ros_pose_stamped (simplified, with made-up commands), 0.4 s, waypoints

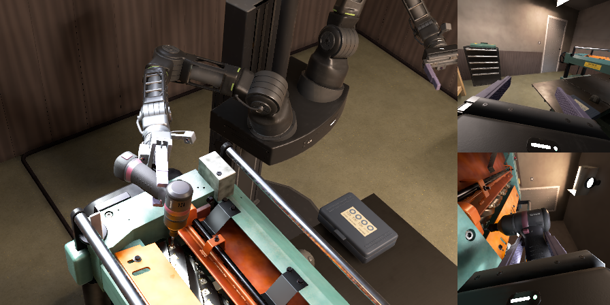R 195 -783 250, 73 -68 1, 10 13 99, 53. L 455 277 127, 76 -63 -13, -65 -75 -15, 110. Camera 858 -1438 1269, -43 58 -69, 76 64 7
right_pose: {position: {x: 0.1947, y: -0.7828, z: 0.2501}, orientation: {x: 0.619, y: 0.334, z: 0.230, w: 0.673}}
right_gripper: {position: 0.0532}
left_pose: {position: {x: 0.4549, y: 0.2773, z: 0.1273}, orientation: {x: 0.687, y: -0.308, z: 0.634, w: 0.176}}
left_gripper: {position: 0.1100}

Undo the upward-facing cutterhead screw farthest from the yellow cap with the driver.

right_pose: {position: {x: 0.1957, y: -0.7813, z: 0.2690}, orientation: {x: 0.616, y: 0.337, z: 0.237, w: 0.672}}
right_gripper: {position: 0.0446}
left_pose: {position: {x: 0.4554, y: 0.2743, z: 0.1278}, orientation: {x: 0.688, y: -0.308, z: 0.633, w: 0.176}}
